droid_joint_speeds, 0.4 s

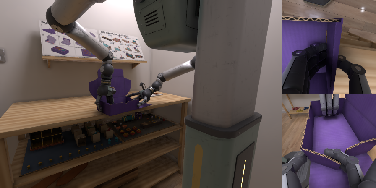R joints 40 43 -66 76 -49 32 106, 492 -90 829, -4 89 -44, 100 5 2, 34, tips 0 -55 144, 23 104 128, 0 -4 137, -23 2 135. L joints 82 19 -113 89 -72 -9 78, 488 127 822, -2 14 -99, -12 98 14, 7, tips 0 13 145, 23 -12 146, 0 -12 147, -23 -12 147. Torso joints 798. Base. Camera -278 398 1059, 80 -57 -18, -58 -82 1

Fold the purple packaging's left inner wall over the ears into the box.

[0.00, 0.00, 0.00, 0.00, 0.00, 0.00, 0.00, 0.86, 0.000, -0.003, 0.004, 0.000, 0.000, 0.000, 0.000, 0.000, 0.000, 0.000, 0.000, 0.000, 0.00, 0.00, 0.00, 0.00, 0.00, 0.00, 0.00, 1.00, 0.000, 0.000, 0.000, 0.000, 0.000, 0.000, 0.000, 0.000, 0.000, 0.000, 0.000, 0.000, 0.000, 0.000, 0.000, 0.000]
